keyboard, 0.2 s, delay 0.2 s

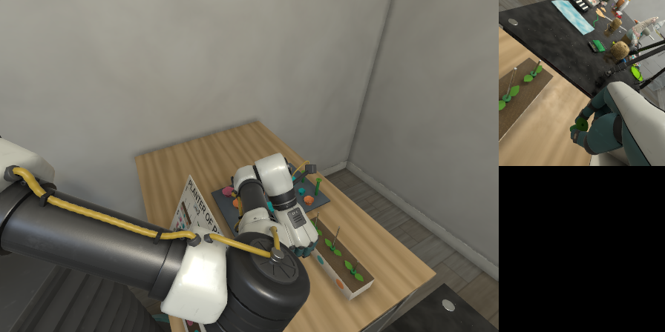R 105 553 332, 0 100 0, 50 0 -87, 1, tips 15 34 124, 16 57 126, 7 44 68, -10 41 61, -22 40 55. Base. Camera 697, -3 63 77, 100 5 0

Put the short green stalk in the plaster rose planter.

> d30 r8 w2 x1
